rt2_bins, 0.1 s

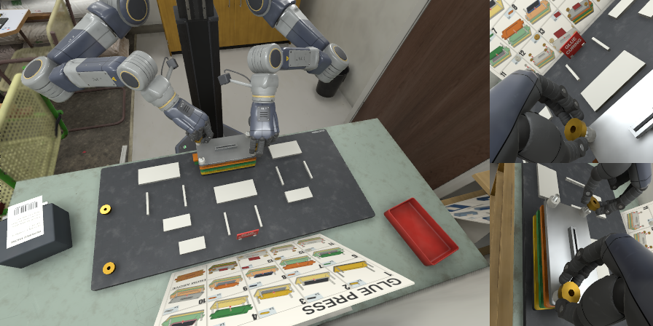R 418 -81 113, 0 0 -100, 51 86 0, 17, tips 15 30 124, 24 60 125, 7 65 125, -10 43 56, -22 42 51. L 499 76 120, 1 0 -100, -98 21 -1, 19, tips 15 -28 124, 24 -61 125, 6 -63 125, -10 -43 55, -22 -42 51. Base. Camera 870 -79 654, -51 18 -84, 25 97 5

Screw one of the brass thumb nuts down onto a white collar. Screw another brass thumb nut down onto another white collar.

0 128 128 128 128 128 128 248 128 128 128 128 128 128 128 128 128 128 128 128 128 128 128 128 128 131 128 128 128 246 128 128 128 128 128 128 128 128 128 128 128 128 128 128 128 128 128 128
